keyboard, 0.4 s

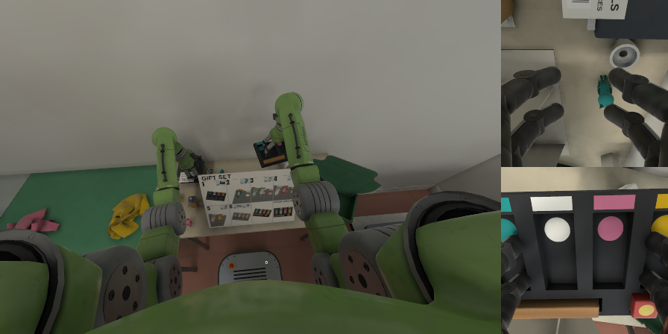R 125 606 480, -1 99 10, 95 -2 30, 100, tips 18 -58 148, 18 58 148, -18 58 148, -18 -58 148. L -253 715 420, 27 96 1, -6 1 100, 39, tips 18 27 147, 18 -28 146, -18 -26 147, -18 26 147. Base. Head -5 58. Camera 1656, 0 85 53, 100 0 0

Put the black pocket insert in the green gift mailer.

R> d85 r55 w5 i2 q15 l3 x15
